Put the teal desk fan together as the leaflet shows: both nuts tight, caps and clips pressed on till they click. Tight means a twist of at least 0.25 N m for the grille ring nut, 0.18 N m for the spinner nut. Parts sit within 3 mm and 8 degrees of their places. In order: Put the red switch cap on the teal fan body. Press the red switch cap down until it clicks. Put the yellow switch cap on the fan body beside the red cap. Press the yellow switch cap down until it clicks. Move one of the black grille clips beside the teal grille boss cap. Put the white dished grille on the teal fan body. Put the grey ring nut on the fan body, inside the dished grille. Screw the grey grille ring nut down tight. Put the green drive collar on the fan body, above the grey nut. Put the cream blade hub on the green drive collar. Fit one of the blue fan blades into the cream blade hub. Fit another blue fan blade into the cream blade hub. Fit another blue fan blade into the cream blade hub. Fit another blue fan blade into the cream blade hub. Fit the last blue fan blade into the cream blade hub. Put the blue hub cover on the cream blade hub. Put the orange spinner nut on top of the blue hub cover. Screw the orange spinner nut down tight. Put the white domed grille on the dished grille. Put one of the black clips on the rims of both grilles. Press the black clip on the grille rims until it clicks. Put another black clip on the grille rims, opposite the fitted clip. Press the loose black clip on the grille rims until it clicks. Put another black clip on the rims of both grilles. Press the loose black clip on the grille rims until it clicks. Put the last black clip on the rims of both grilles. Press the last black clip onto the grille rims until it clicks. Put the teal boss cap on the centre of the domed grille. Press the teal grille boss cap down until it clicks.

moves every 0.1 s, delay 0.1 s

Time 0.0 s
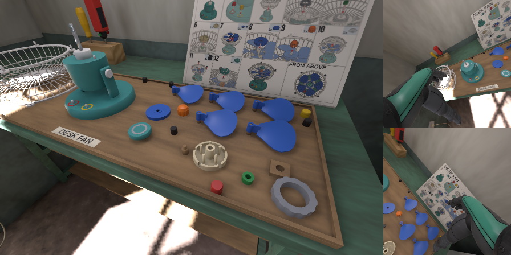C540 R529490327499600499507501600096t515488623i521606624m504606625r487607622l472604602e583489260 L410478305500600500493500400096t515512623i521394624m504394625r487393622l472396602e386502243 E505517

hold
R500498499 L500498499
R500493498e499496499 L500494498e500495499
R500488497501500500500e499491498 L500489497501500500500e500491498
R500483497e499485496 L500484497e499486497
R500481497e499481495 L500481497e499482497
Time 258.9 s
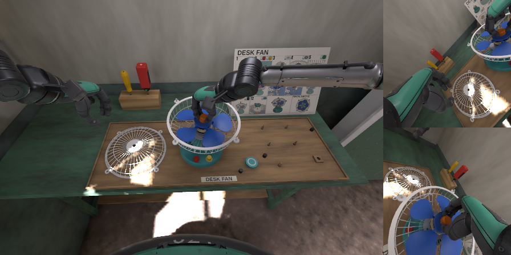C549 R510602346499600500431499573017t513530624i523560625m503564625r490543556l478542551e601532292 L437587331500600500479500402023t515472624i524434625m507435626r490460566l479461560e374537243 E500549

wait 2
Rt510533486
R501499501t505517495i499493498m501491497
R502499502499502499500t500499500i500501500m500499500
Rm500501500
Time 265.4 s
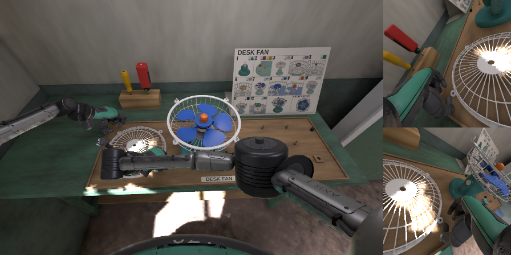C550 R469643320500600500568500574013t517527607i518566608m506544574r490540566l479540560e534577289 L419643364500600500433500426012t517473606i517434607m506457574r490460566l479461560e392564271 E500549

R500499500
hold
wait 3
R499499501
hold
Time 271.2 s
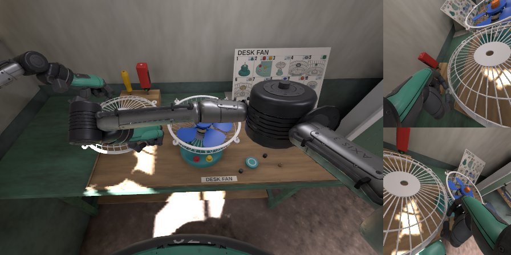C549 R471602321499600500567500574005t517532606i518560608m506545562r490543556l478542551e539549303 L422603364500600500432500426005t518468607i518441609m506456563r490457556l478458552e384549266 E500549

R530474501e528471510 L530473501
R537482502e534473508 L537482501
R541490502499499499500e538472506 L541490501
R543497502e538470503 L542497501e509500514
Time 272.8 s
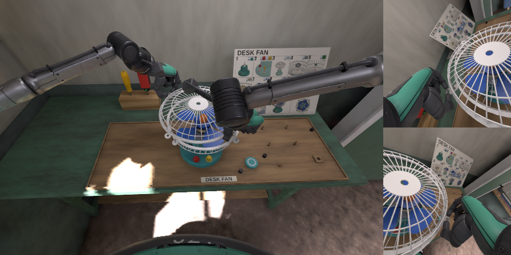C549 R532597324499600500567501575005t517532606i518560608m506545562r490543556l478542551e596524295 L483597367500600500432500427005t518468607i518441609m506456563r490457556l478458552e405552290 E500549

R508507500 L508507500
L503504500
Rt501505498i502492496
hold
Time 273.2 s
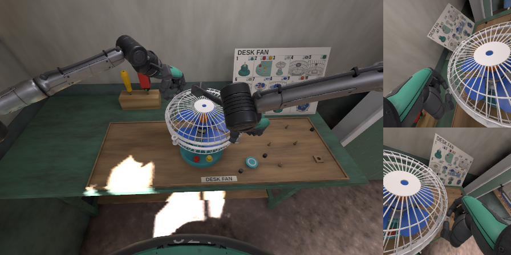C550 R535599324500600500567501575005t517532607i518560608m506545562r490543556l478542551e598524294 L485599368500600500432500427005t518468607i518441609m506456563r490457556l478458552e407553291 E500549

hold
hold
R500500500
R500502500500501500500 L501502501
R500504500 L502504501
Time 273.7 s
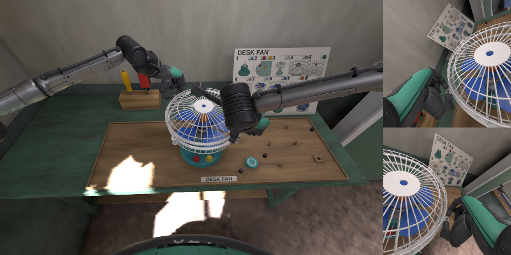C550 R535599324500600500567501574005t518532607i519560608m506545562r490543556l478542551e598524294 L485600368500600500432500427005t518468607i518441609m506456563r490457556l478458552e407553291 E500549

R500504500500501500500 L503505502500501500500
R500504501500501500500 L502504502
R500504501 L502505501500501500500
R500505500 L501505500
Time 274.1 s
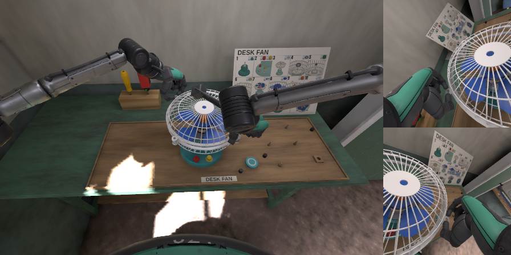C550 R535601324500600499568501573005t518532607i519560608m506545562r490543556l478542551e597525294 L486602369500600500431500427005t518468607i518441609m506456563r490457556l478458552e408554291 E500549

R500505499 L501505499
R500506500 L500505499
R500506500 L500506499
R500505500 L500506500
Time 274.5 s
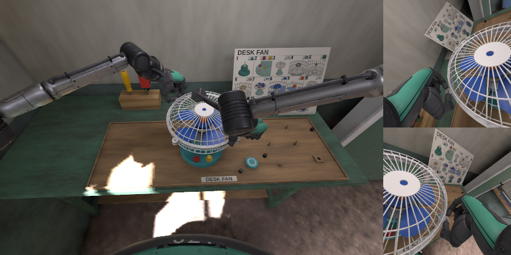C550 R535604324500600499568501573005t518532607i519560608m506545562r490543556l478542551e597527295 L486604369500600500431500428005t518468607i518441609m506456563r490457556l478458552e409555291 E500549

R500504500 L501505500
hold
R500501499 L500500499
hold
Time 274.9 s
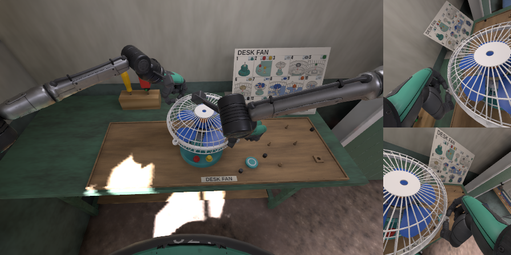C550 R535605324500600500568501573005t518532607i519560608m506545562r490543556l478542551e597527295 L486606369500600500431500428005t518468607i518441609m506456563r490457556l478458552e409555291 E500549

hold
Rt500504498i500495497 Lt500495498i501505498l500500499
Rt500501500i500499500 Lt500499499i500501499l500500499
Rt500499500i500501500 Lt500501500i500499500l500500501
Rt500498500i500502500 Lt500502500i500498500l500500501
Rt500497500i500503500 Lt500503500i500497500
Rt500497500i500503500 Lt500503500i500497500
Rt499495500i499506500m500499505r500499502l500499503 Lt500506501i499493499m500501504r500501502l500500501
Rt500497500m500498507r500498506 Lt500503500m500500506r500501504l501503503
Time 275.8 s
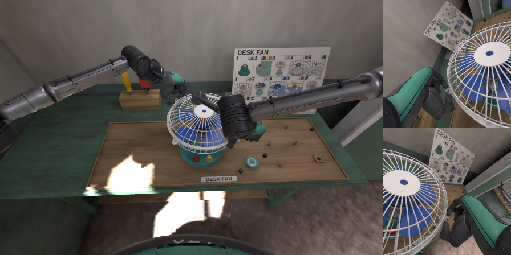C550 R535605324500600499568501573010t518529607i519563608m506545563r490543556l478542551e596527295 L486606369500600500431500428010t518471607i518437608m506456563r490457556l478458552e409555291 E500549

Ri499504499m500499509r500499504l501497504 Lm500500506l501501503
Rm500500506r500499503l501499504 Li500499500m500500506r500502506l501503504
Rm500500504r500498504l500500503 Lm500501505r500501505
Rm500500502l500500503 Lr500501505l501501503
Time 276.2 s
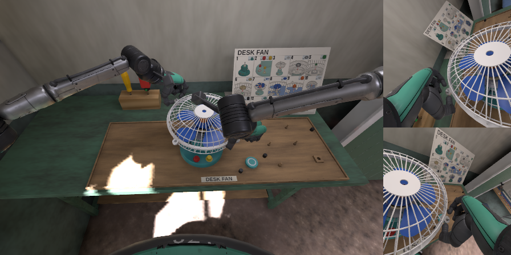C550 R535605324500600499568501573015t518526607i517568608m506543572r490541561l479539556e596527295 L486606369500600500431500428014t518474607i517432608m506456571r490459562l479461556e409555291 E500549

R500496500m500500502r500499503 L500497500m500500502
R500487500r500500502 L500488500e499492502
R500477500l500500501 L500479500l500500501
R500471500r500501501 L500473499l500500501
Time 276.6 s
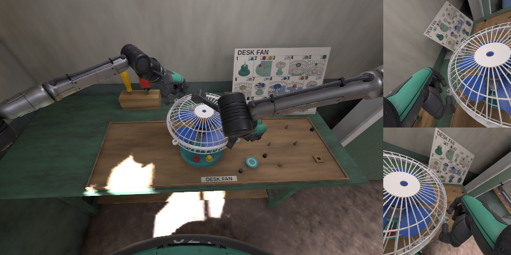C550 R535602324500600499568501573015t518526607i517568608m506543574r490539565l479539559e597525294 L486603369500600500431500428014t518474607i517432608m506457574r490460566l479461558e408553292 E500549

R500473500e504487495 L500476499
R500483500e501490497 L500485500
L500495500
hold
